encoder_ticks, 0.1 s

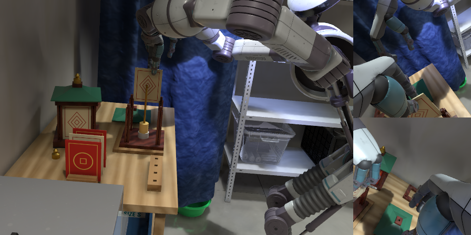R joints 106 23 -54 107 54 -100 48, 731 44 1131, 0 0 -100, 95 32 0, 55, tips 21 20 153, 30 96 155, 6 96 155. L joints -21 123 50 106 136 -46 -43, 694 211 1093, 2 -7 -100, -35 94 -8, 0, tips 21 -47 153, 29 -65 155, 6 -67 154. Torso joints 405. Base. Camera 232 1475 1410, 25 -90 -35, -95 -30 10
3252,2312,1433,3270,2662,907,2595,55,21,20,153,30,96,155,6,96,155,1811,3448,2622,3252,3592,1523,1562,0,21,-47,153,29,-65,155,6,-67,154,405,0,0,2048

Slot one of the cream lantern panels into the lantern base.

3252,2312,1433,3270,2661,907,2594,55,22,21,153,30,96,155,6,96,155,1802,3448,2620,3254,3588,1532,1558,0,23,-57,149,29,-57,152,6,-64,153,405,0,0,2048
